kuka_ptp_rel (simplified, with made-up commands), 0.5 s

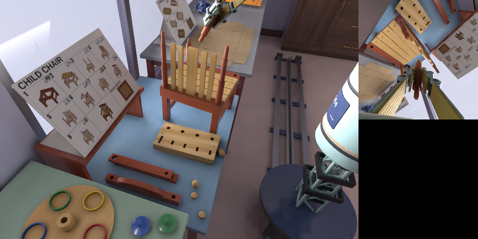R joints -7 18 146 42 -24 18, 633 -15 530, 57 -20 -80, 71 60 36, 22. Torso joints 226. Base. Camera 479 778 819, 24 -68 -70, -94 -33 0

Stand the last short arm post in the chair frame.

PTP_REL {A1 8.72, A2 6.18, A3 0.00, A4 2.21, A5 1.49, A6 -4.30}
GRIP(12.3)
